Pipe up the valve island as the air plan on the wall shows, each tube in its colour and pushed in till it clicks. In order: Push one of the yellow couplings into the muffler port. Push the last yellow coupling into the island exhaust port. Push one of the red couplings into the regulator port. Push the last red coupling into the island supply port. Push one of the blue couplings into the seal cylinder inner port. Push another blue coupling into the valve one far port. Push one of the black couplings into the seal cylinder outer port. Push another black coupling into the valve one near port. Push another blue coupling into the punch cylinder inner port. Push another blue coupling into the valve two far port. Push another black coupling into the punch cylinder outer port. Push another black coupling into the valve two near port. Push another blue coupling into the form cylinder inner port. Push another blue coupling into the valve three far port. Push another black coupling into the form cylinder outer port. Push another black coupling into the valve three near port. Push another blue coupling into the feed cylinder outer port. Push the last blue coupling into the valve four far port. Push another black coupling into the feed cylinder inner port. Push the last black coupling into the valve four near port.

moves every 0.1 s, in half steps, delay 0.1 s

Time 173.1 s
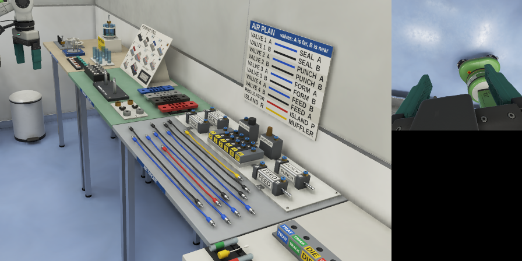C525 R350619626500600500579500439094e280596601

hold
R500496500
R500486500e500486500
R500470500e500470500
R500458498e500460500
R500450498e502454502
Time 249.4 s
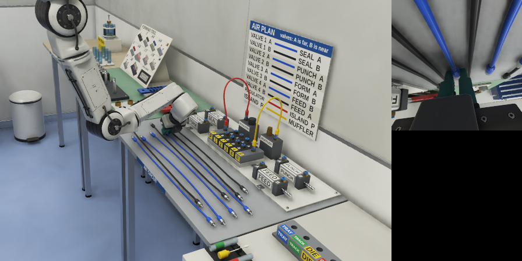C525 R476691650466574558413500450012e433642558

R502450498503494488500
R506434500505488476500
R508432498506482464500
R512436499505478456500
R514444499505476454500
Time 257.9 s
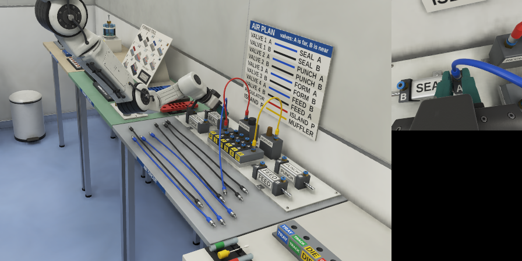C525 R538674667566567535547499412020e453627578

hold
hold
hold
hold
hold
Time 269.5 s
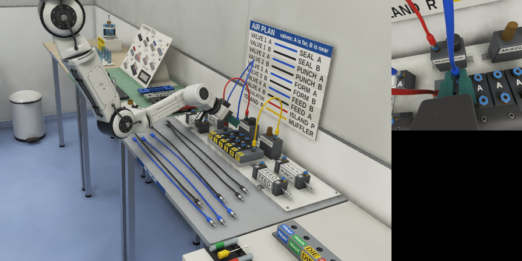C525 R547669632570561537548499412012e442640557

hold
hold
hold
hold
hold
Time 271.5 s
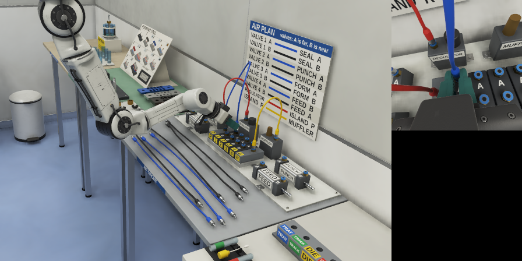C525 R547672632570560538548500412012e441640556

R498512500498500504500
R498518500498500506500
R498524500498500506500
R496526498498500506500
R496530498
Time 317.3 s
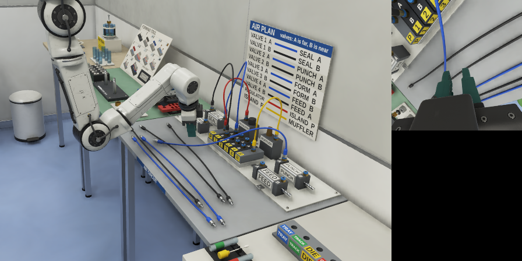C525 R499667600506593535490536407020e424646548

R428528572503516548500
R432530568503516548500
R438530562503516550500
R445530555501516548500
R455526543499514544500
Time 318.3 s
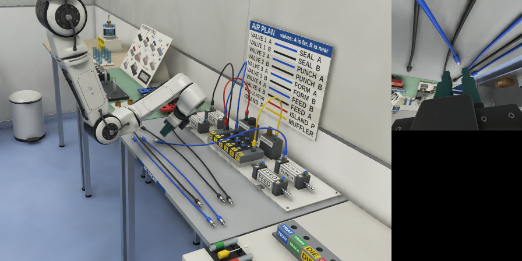C525 R476679623454579541451516414020e432643554

hold
R500500500500500500500
hold
hold
R494504504498496502500
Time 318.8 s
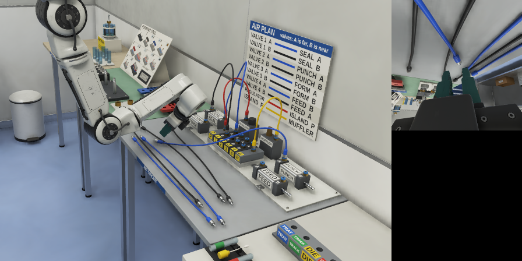C525 R476679623454579541451516414020e431643554

R487510509494494504500e512498503
R479518517490490507500
R477524519490490507500
R477528519492490508500
R481530513492492506500
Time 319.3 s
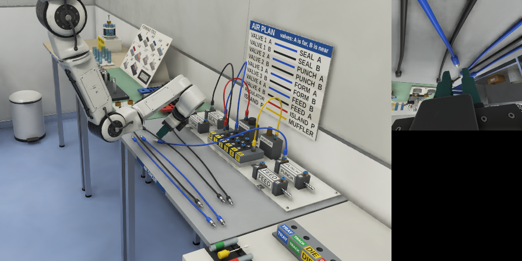C525 R471684627447579531457506410020e435642557

R487526509
R492524506498498502500
R496520502
R498514502
hold
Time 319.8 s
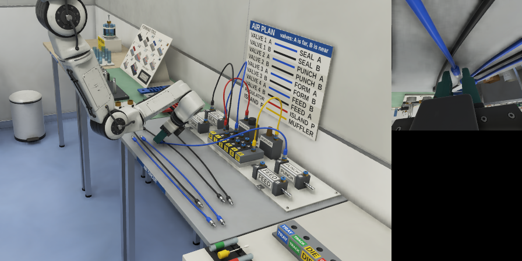C525 R469690628444578528459503409020e436641558

hold
R500502500500500500480
hold
hold
hold
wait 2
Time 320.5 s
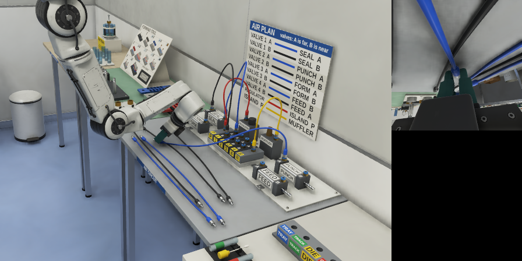C525 R469690629445578528459504409012e436641558

hold
hold
hold
hold
R500480498502498494500
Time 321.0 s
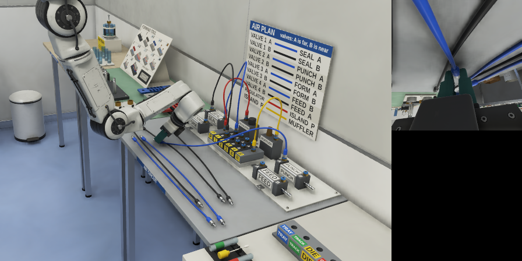C525 R469690629445578528459504409012e436641558

R502458496505496486500
R510442493512494475500
R517438491516494465500
R523444489518492459500
R527450488519492455500
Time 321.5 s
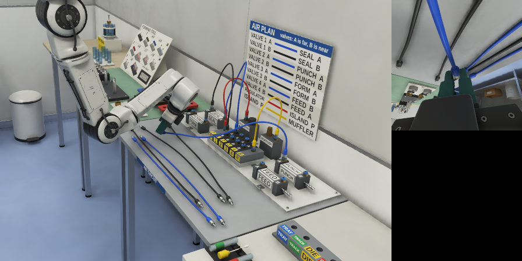C525 R473676627464587535468523408012e429644554

R533456486517492451500
R535462484515492451500
R539468484513492451500
R545470483511492451500
R549472481509492448500
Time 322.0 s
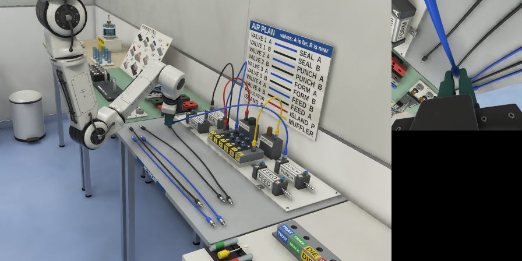C525 R483667623501589546491545411012e420646548

R553476479507494448500
R555480477503492448500
R560482476499492448500
R566488474495490450500
R572492474489490451500
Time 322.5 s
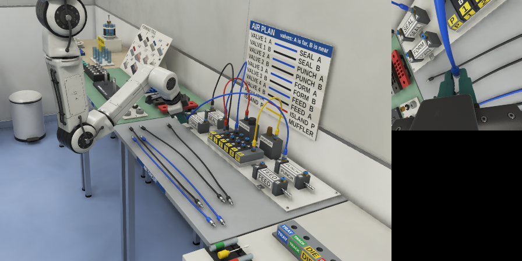C525 R498662617537579549520544413012e412647543

R582498477485488451500
R589502479481488453500
R603506488476490459500
R616508501474490462500
R621510517478490471500
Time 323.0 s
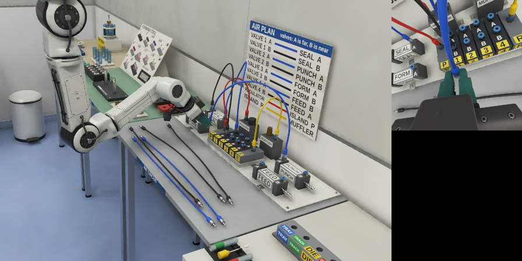C525 R524662613562567540542515411012e419646547

R618512531481492477500
R604514538487496485500
R584518537492498492500
R560520528496498498500
R539520520
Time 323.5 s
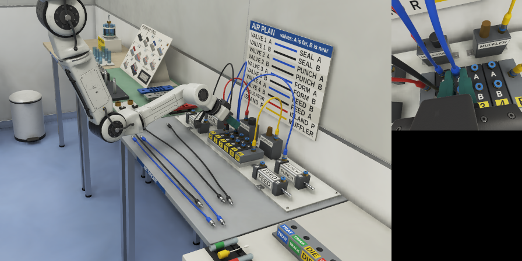C525 R549667621569563536548498412012e437641557

R519514511500500500500
hold
hold
hold
hold
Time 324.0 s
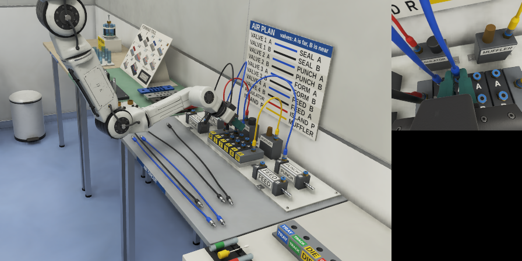C525 R551669623569563536548498412012e440640558

hold
hold
hold
hold
R500504500502500498500
R500510500
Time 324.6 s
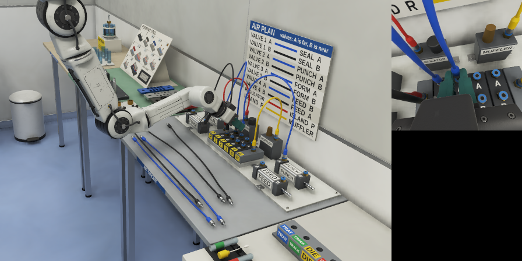C525 R551669623569563536548498412012e439640558

R500512498502500498500
R500508500
R500508500
R500508500
R500508498
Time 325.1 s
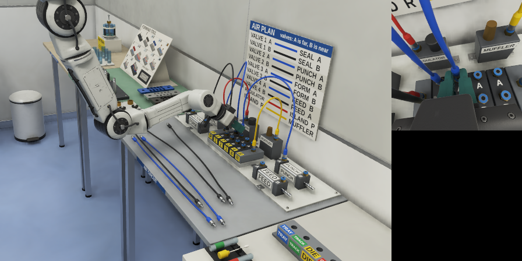C525 R551672623569562537548499412012e439641558

R500508498500500502500
hold
R498506498
hold
hold
R498512498
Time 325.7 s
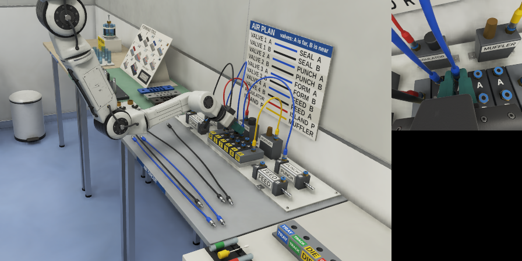C525 R551672623569562537548499412012e439641558

R496518498
R496522498
R496526498498500504500
R494528496
R494532496496500508500
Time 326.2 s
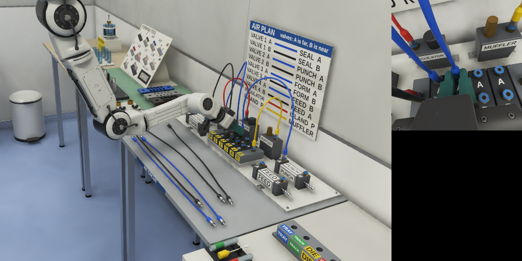C525 R551673623570560538548499412012e438641558

R494536496
R494532496
R494536496495502510500
R492538496
R492540496
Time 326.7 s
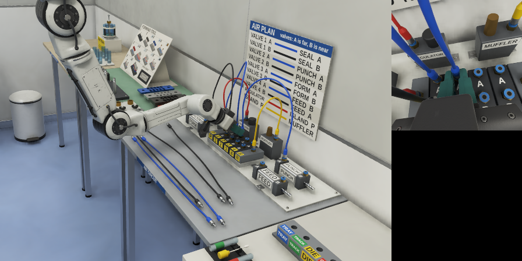C525 R551674623570560538548500412012e438641558

R494538496
R496526496496500508500
R498516498498500506500
R498506498498500504500
R500500500498500502500
R500496500
hold
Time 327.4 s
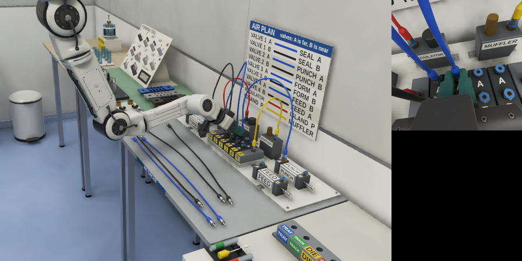C525 R551674623570561538548499412012e438641558

hold
hold
hold
hold
R500498500500500500510
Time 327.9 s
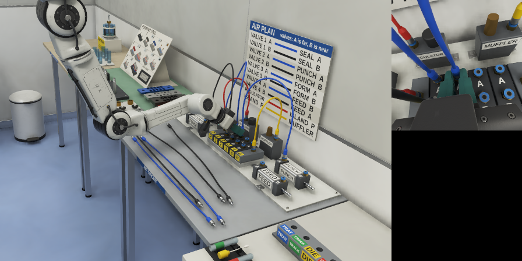C525 R551674623570561537548499412012e438641558

R500498500500500500508
hold
hold
hold
hold
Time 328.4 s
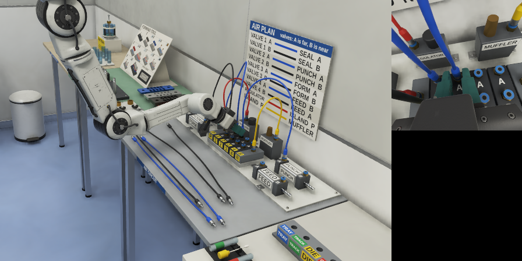C525 R551674623570561537548499412020e438641558

hold
hold
R483488489
R461474478498498500500
R438462460494496502500
R421458447486492505500
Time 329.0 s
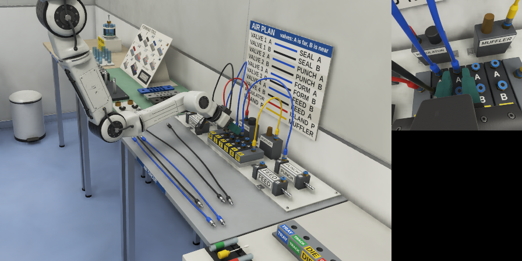C525 R544669618569562537549498413020e432643554

R414460429477486511500
R415466415469480514500
R431474408461476518500
R451482409457474519500
R469490412457474519500
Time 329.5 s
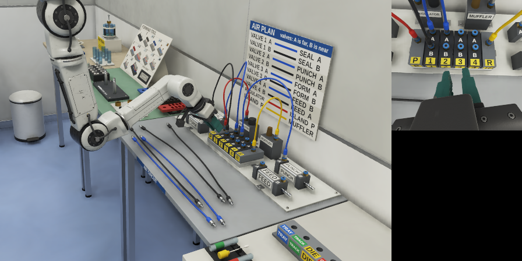C525 R524661597554580527565481426020e423646547

R481496413457474519500
R491502415457474519500
R497506420457474519500
R503512422455474519500
R509514424455474519500
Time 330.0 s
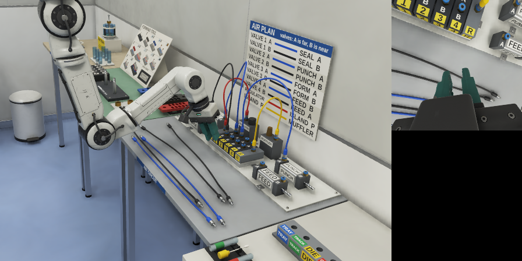C525 R522662575535593504584470454020e430645549

R510518428457474519500
R512520431457474519500e532490496
R516524433457474517500
R518526435457474517500
R520528439459474518500
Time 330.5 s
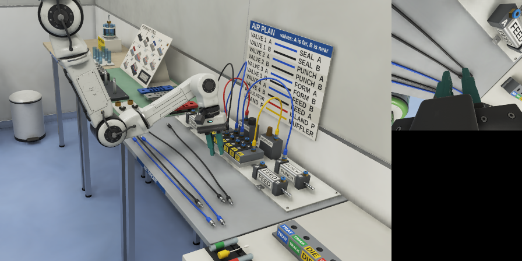C525 R525667558523594476595473485020e437642549

R520530441459474518500
R519532443457474517500
R519534447457474517500
R517530455463476516500
R514524467469480512500
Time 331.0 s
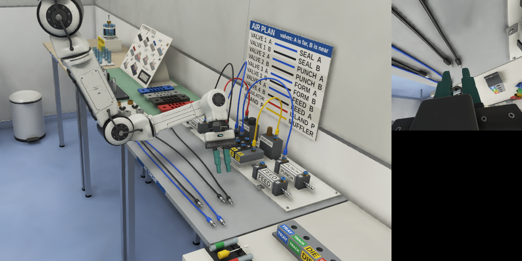C525 R531676542517581444598492518020e443640548

R509518477477486509500
R507514484484490507500
R502506492492494504500
hold
hold
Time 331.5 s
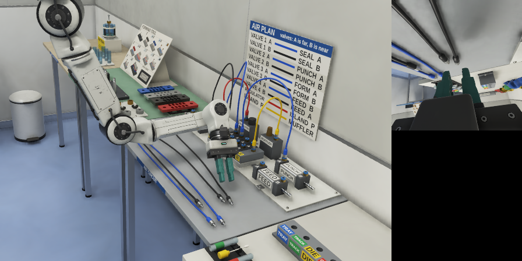C525 R532679539518574435596500527020e444640548

R500500500500500500500
hold
R500500494
R503502484
R508504470
R513508457
R515514449
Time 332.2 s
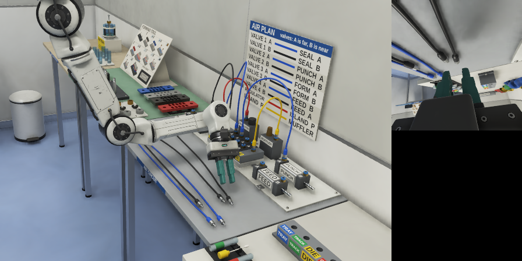C525 R534680534518574435596500527020e444640546

R515520447
R513528453
R508534466
R503532482
R502526494
